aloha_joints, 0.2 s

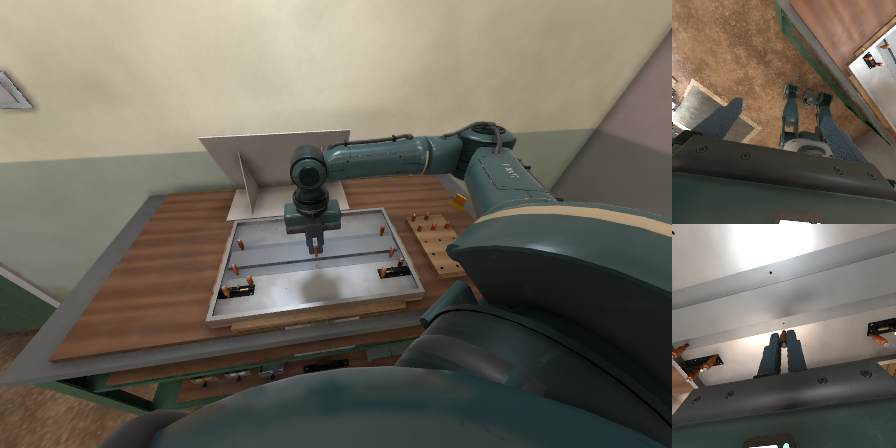R joints 86 59 -90 117 86 -88 89, 401 -239 93, 0 0 -100, -51 -86 0, 10. L joints 150 55 -113 111 -50 105 -126, 333 249 372, 0 0 -100, 0 -100 0, 110. Torso joints 392. Base. Head -39 42. Camera 94 -52 487, 58 -47 -67, -63 -78 0
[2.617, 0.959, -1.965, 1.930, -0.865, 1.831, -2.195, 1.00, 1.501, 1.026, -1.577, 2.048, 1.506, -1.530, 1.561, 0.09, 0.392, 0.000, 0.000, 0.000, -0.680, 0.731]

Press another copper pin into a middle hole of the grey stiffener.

[2.617, 0.960, -1.965, 1.930, -0.864, 1.831, -2.195, 1.00, 1.464, 1.024, -1.593, 2.042, 1.466, -1.494, 1.560, 0.00, 0.392, 0.000, 0.000, 0.000, -0.678, 0.729]
